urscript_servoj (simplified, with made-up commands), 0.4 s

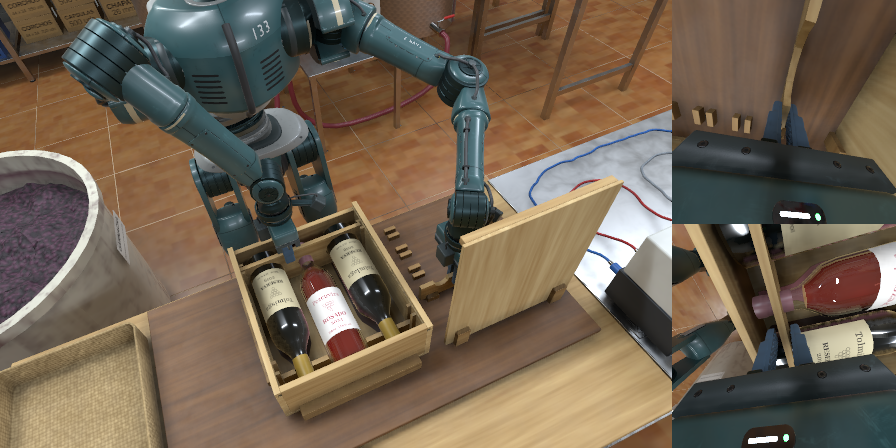R joints 124 -6 -146 111 -58 30 -10, 364 -34 114, 1 0 -100, 100 0 1, 20. L joints 67 40 -80 74 75 -80 123, 536 270 58, -1 0 -100, 100 0 -1, 8. Torso joints 463. Base. Camera 950 -92 876, -61 18 -77, 39 92 -9
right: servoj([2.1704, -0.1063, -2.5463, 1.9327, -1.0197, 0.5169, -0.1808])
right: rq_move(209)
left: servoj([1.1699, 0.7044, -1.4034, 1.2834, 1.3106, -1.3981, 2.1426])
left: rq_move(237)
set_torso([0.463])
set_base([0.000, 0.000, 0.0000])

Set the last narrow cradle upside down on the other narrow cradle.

right: servoj([2.1929, 0.0786, -2.4030, 1.9786, -1.0898, 0.6813, -0.1825])
right: rq_move(175)
left: servoj([1.2562, 0.7439, -1.3724, 1.3675, 1.3532, -1.5116, 2.1739])
left: rq_move(255)
set_base([0.000, 0.000, 0.0001])
